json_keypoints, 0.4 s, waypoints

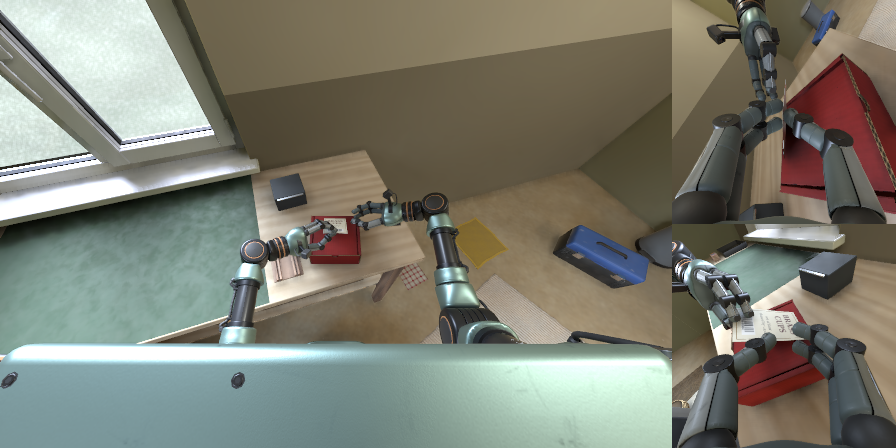R 535 -63 134, 14 90 -41, 94 -25 -22, 17, tips 0 -17 145, 12 17 146, -12 17 147. L 482 20 131, 45 -86 -25, -49 -1 -87, 0, tips 0 8 145, 12 -9 146, -12 -8 146. Base. Head 0 57. Camera 130 6 737, 53 0 -85, 0 -100 0
{"right": {"points": [517.7, -170.9, 182.8, 517.6, -58.2, 137.8, 552.5, -67.5, 129.5], "thumb": [0.0, -17.2, 145.4], "index": [11.5, 17.4, 146.5], "middle": [-11.5, 16.6, 146.6]}, "left": {"points": [427.9, 122.4, 160.2, 477.5, 19.5, 122.0, 487.2, 19.7, 139.5], "thumb": [0.0, 7.6, 145.4], "index": [11.5, -9.0, 146.4], "middle": [-11.5, -8.1, 146.2]}, "base": [0.0, 0.0, 0.000], "head": [0.001, 1.001]}

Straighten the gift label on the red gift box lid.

{"right": {"points": [517.3, -116.1, 173.4, 520.4, -4.3, 127.6, 548.7, -11.9, 120.9], "thumb": [0.0, -13.8, 144.4], "index": [11.5, 14.8, 146.0], "middle": [-11.5, 14.1, 146.1]}, "left": {"points": [424.7, 122.9, 160.6, 474.2, 20.1, 122.2, 484.1, 20.2, 140.0], "thumb": [0.0, 6.5, 145.0], "index": [11.5, -8.2, 146.1], "middle": [-11.5, -8.0, 146.7]}, "base": [-0.1, -0.4, 0.000]}
